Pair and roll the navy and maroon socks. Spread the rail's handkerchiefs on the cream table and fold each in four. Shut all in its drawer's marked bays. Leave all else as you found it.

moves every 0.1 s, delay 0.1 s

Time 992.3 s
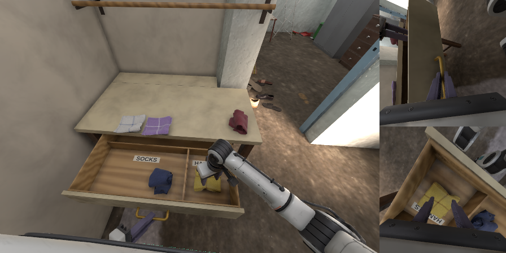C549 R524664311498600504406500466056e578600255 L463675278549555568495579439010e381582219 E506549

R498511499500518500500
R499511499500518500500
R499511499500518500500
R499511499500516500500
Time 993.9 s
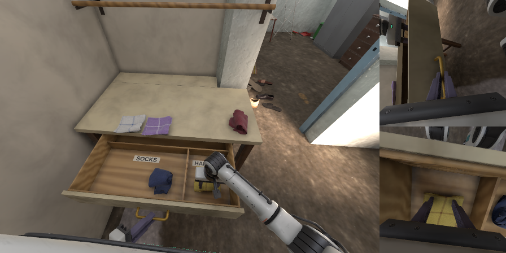C549 R523678308500600503400500510059e571605248 L463675278549555568495579439010e381582219 E506549

R499499494
R500499494
R499500494e504500499
R499500495
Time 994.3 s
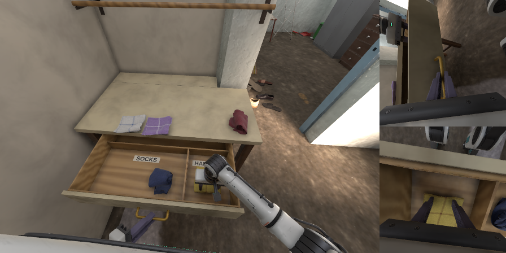C549 R523678306500600503400500510059e572606246 L463675278549555568495579439010e380582219 E506549

R499500495
hold
R500499498
hold
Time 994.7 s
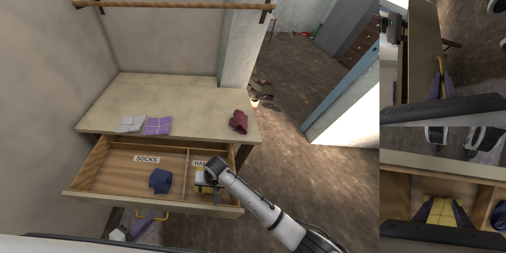C549 R523679304500600503400500510059e573606246 L463675278549555568495579439010e380582219 E506549

hold
R500500500
R500497500
R500492500
R500489500
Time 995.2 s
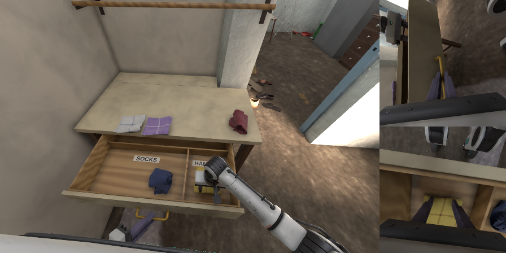C549 R523677304500600503400500510059e573606246 L463675278549555568495579439010e380582219 E506549

R500487499
R500486499
R500486499
R499485500
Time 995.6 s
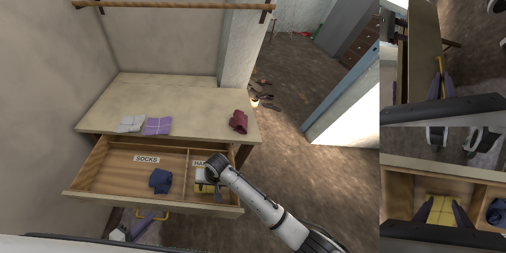C549 R523672304500600504400500510059e574606246 L463675278549555568495579439010e380582219 E506549

R499485500501497500500
R498484501502493500496
R495482503503490500500
R492481504504487500491
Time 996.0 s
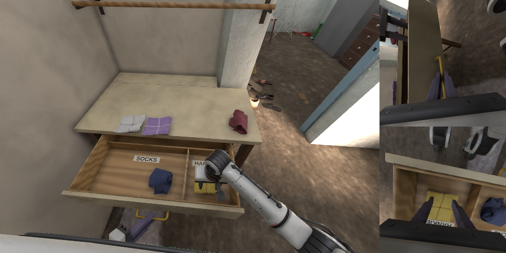C549 R522665305499600506400499503059e575605247 L463675278549555568495579439010e380582219 E506549

R489480506504486500500
R486480507503486500496
R483481508503485501500
R481484509504484501495
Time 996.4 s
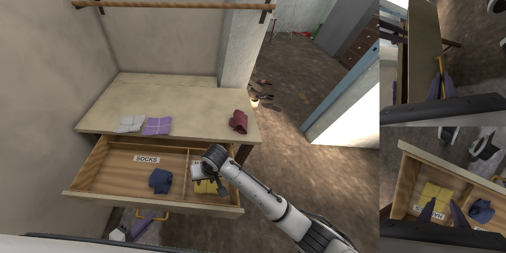C549 R518657307498599511401500484046e575603251 L463675278549555568495579439010e380582219 E506549

R480487509505484501500
R480491509504484501496
R480496508503484502500
R479499509503483503495
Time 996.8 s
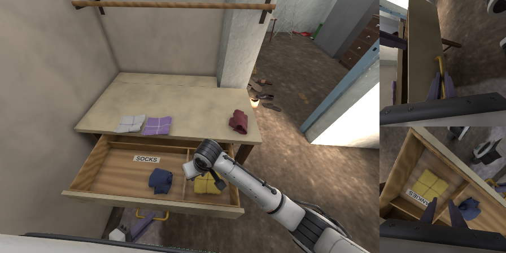C549 R508651312492598516409500458037e573601257 L463675278549555568495579439010e380582219 E506549

R477500508503483503500
R476500509503483503496
R474501509503482503500
R473501509503482503495
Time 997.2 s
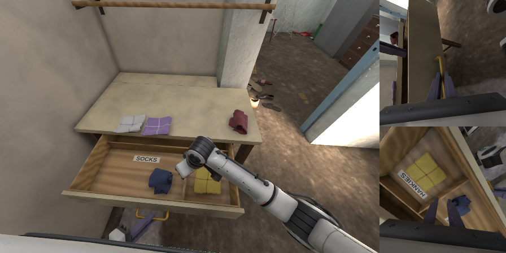C549 R498652316484597517424499435028e570599261 L463675278549555568495579439010e380582219 E506549

R473501509503482503500
R473502508503482504496
R473502508504482504500
R473503508504481503496
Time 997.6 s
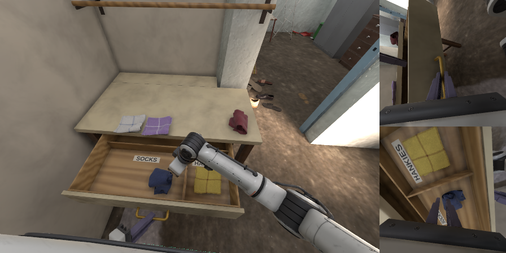C549 R486653320475596515445499417019e565596266 L463675278549555568495579439010e380582219 E506549

R474504507503481503500
R474510506502482503500
R472520505501481503500
R475526504501483503497
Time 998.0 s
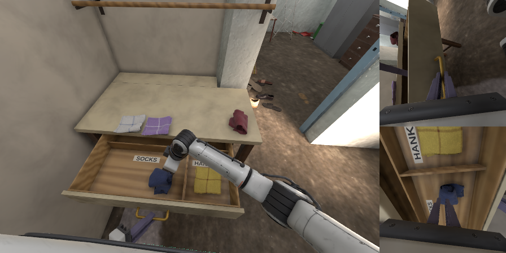C549 R474657323467594510471500404015e558592270 L463675278549555568495579439010e380582219 E506549

R484526503501486502500
R492523501501490502500
R496519499
R499515498
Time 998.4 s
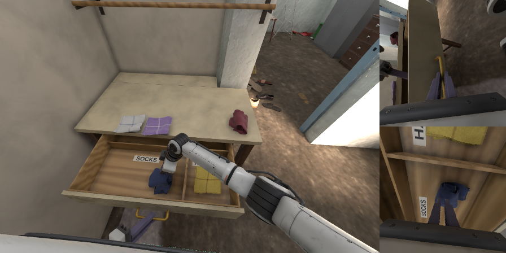C549 R468668324463593504490500401012e547589272 L463675278549555568495579439010e381582219 E506549

R499512498
R499509498
R499506497
R499503496
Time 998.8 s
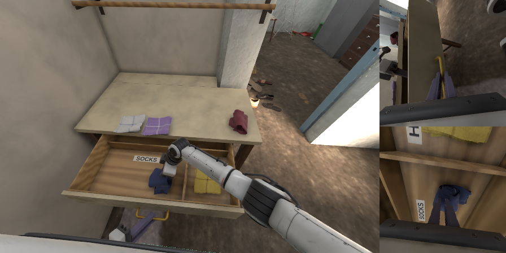C549 R467673323462593504490500401012e545590270 L463675278549555568495579439010e380582219 E506549

R500501494
R500500492
R499500490
R499500490
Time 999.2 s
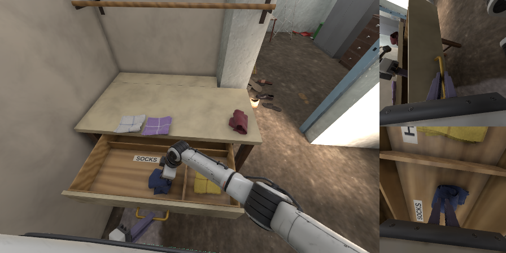C549 R467673320462593504489500401012e546591269 L463675278549555568495579439010e380582219 E506549

R499500490
R499500490
R499500491
R499500492
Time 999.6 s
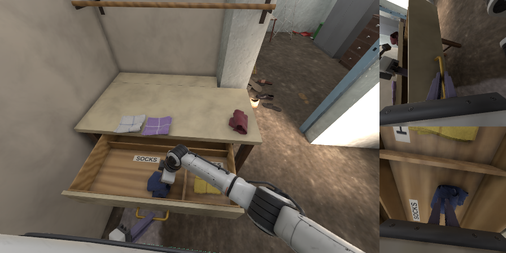C549 R467673316463593504489500401012e548593267 L463675278549555568495579439010e380582219 E506549

R499500492
R499499492
R500500493
R499500493
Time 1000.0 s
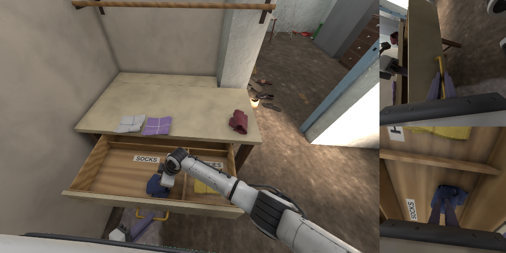C549 R466673313462593504490500401012e550595266 L463675278549555568495579439010e380582219 E506549

R499500494
R499499494e504500501
R500499494
R500499495
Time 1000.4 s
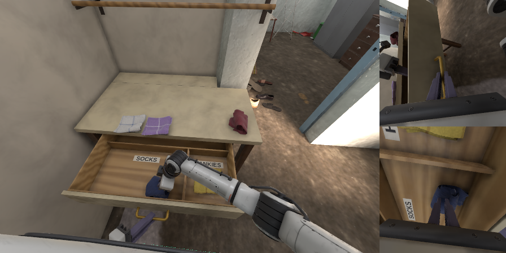C549 R466673310463593504489500401012e551596265 L463675278549555568495579439010e380582219 E506549

R499500495
R500500496
hold
hold
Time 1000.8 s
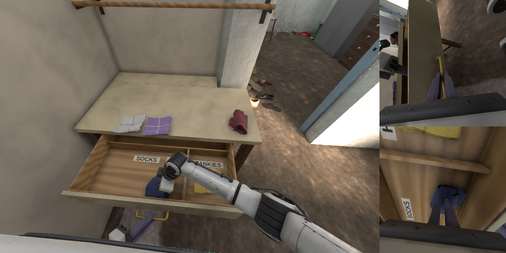C549 R466673309463593504489500401012e552596264 L463675278549555568495579439010e380582219 E506549

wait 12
R499500498
R499500496
R499499494
R500500493
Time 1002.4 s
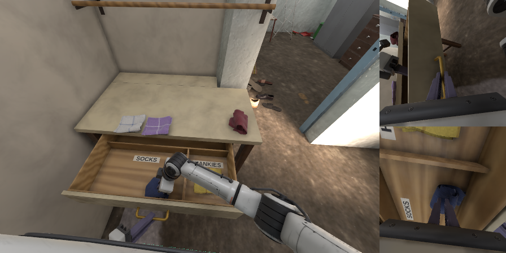C549 R466673308462593504490500401012e552597264 L463675278549555568495579439010e380582219 E506549

R499500492
R498500493
R499500493
R499499493500499499500
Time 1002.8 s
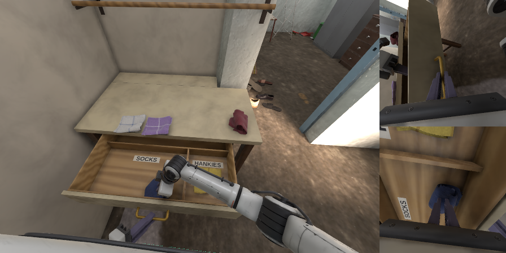C549 R465673305462593504489500401012e553598263 L463675278549555568495579439010e380582219 E506549

R499499494
R499500495
hold
hold
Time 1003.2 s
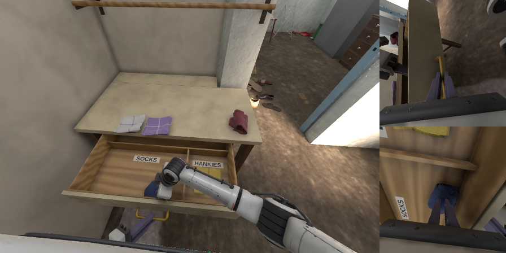C549 R465673303463593504490500400012e554598262 L463675278549555568495579439010e380582219 E506549

hold
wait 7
R500497499
R501494499
R502490500
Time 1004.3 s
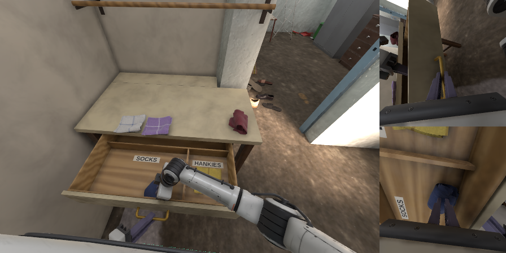C549 R465673302463593504490500400012e554598262 L463675278549555568495579439010e380582219 E506549

R503487501500500501500
R504484501
R505482501499501500506
R508479502499504500500
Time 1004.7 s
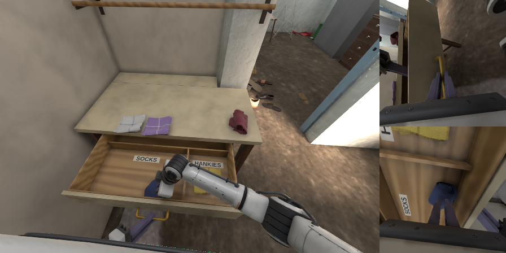C549 R467666303462593504490500400012e557598263 L463675278549555568495579439010e380582219 E506549

R511475504500508500515
R517472509500512500500
R522471515500514500508
R526470518500513500500
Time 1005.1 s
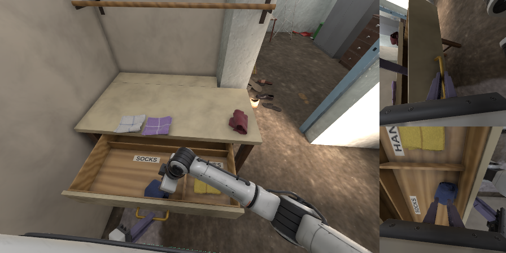C549 R473655306463593509476500403035e562598263 L463675278549555568495579439010e380582219 E506549

R527470519500512500505
R526472517500511499500
R522477515500509499500
R513487509
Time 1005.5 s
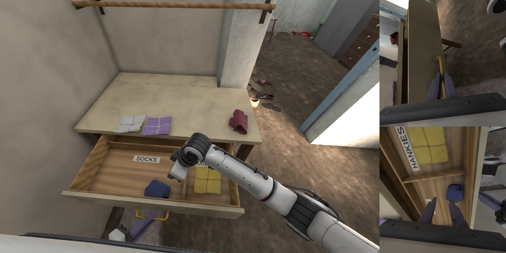C549 R485642314466593515459500409040e570596265 L463675278549555568495579439010e380582219 E506549

R504496502500501500500
hold
hold
R506494504500504500505
R514487509500508500511
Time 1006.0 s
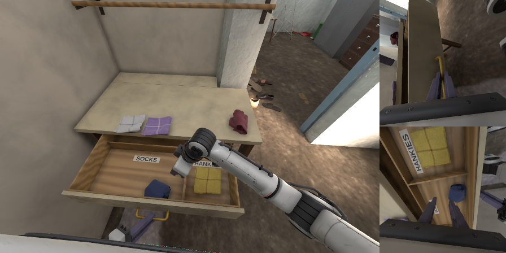C549 R487640315466593516457500410040e572595265 L463675278549555568495579439010e380582219 E506549

R520483512500511500500
R522482513500512500508
R525481515500513500500
R528480517500514499508
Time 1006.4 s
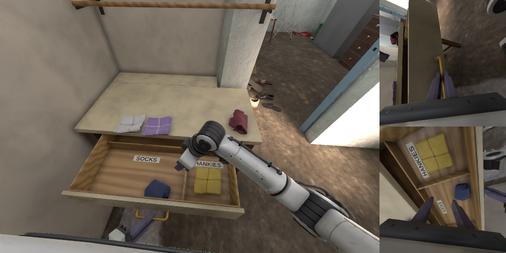C549 R495634320469593521443500418059e575594266 L463675278549555568495579439010e380582219 E506549

R530481518500516499500
R532482520500517500509
R534483522500517500500
R536484523500517499509
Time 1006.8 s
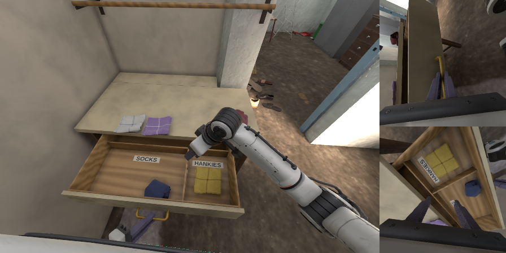C549 R508625328475593528425499433076e580592267 L463675278549555568495579439010e380582219 E506549

R538487523500518499500
R540490524500519500508
R544491526500518500500
R546492528501518499507
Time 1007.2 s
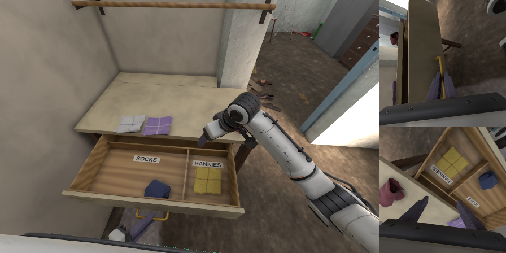C549 R525620339483593533410499456093e584589268 L463675278549555568495579439010e380582219 E506549

R547493528501518499500
R546494528500517500508
R543494526500517500500
R538496524501516499506
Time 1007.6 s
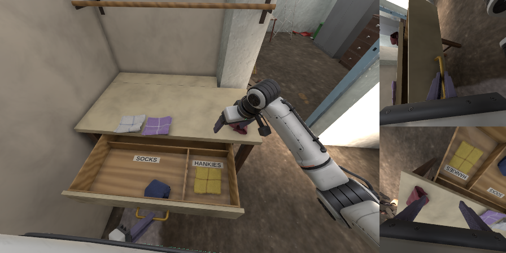C549 R546616351493593536402499482108e589585270 L463675278549555568495579439010e380582219 E506549

R530496522501515499500
R524498519500514500503
R517502515501510500500
R511506512501505499500
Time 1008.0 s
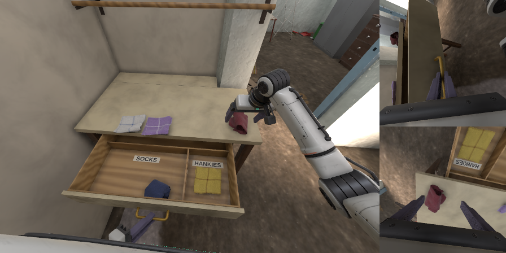C549 R560615361502593537400500505117e589581273 L463675278549555568495579439010e380582219 E506549

R507510510
R505512507
R502508503
hold
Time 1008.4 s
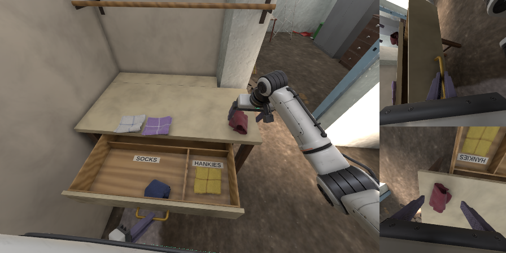C549 R564619366504593537401500510117e588580274 L463675278549555568495579439010e380582219 E506549

hold
hold
R500499499500501500500
R501504503500502500500
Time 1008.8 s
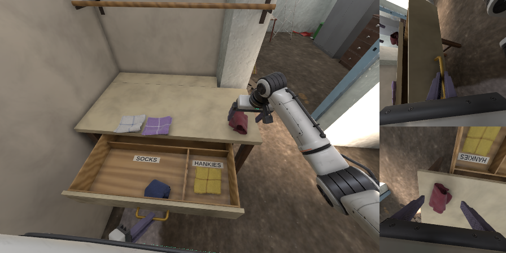C549 R564620366504593537401500510117e588581274 L463675278549555568495579439010e380582219 E506549

R501513511500503500500
R502520517500504500500
R503524519501506500500
R502524518501506500500
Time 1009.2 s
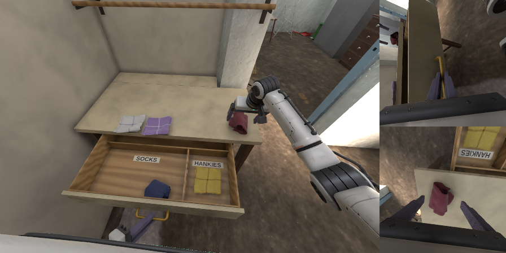C549 R565627371506593536401500515117e585580276 L463675278549555568495579439010e380582219 E506549

R502523515501504500500
R502520511501502500500
R502517509
R501513507
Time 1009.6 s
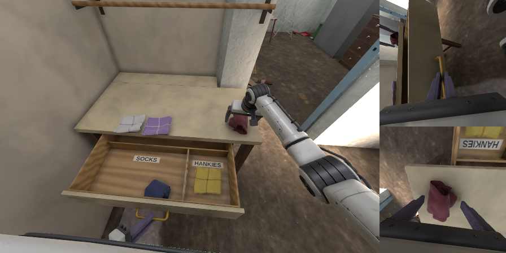C549 R566637378508593536402500521117e579579279 L463675278549555568495579439010e380582219 E506549

R500509503500500500500
R500505501
R500502500
hold
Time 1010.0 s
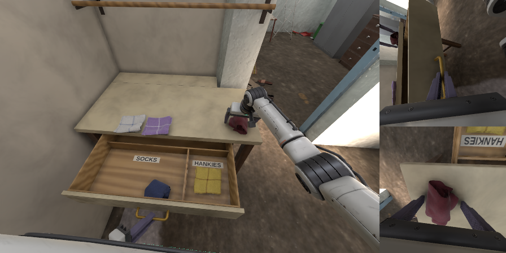C549 R566641379508593536402500521117e576578281 L463675278549555568495579439010e380582219 E506549

hold
R500499500500500500490
hold
hold
hold
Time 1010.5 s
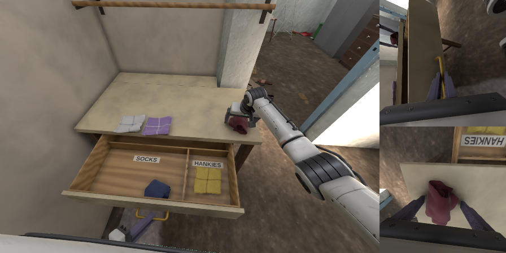C549 R566641379508593536402500521107e576577281 L463675278549555568495579439010e380582219 E506549

hold
hold
R500499499500500500491
hold
hold
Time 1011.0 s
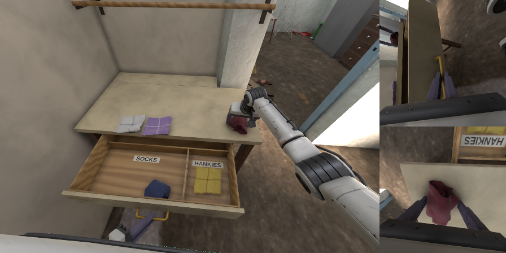C549 R566641379508593536402500521098e576577281 L463675278549555568495579439010e380582219 E506549

hold
R500500500500500500491
hold
hold
hold
